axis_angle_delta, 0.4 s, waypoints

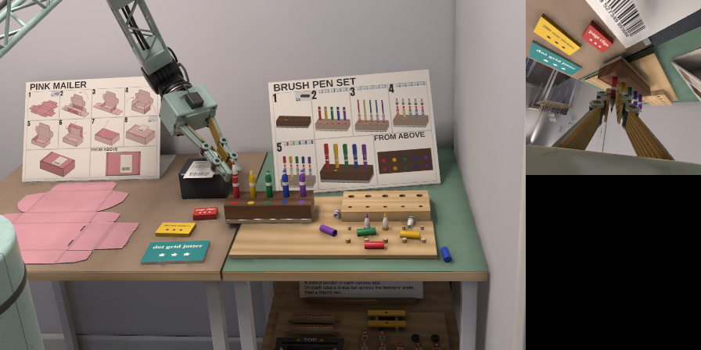R 765 -285 905, -58 -57 -57, 70 -71 0, 12. Base. Camera -761 -641 1519, 91 16 -38, 14 -99 -9

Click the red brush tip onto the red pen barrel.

position: -0.1 0.1 -0.9; rotation: 0.34 -0.74 0.58 0.1; gripper: 0.0
base: 0.0 0.0 0.0
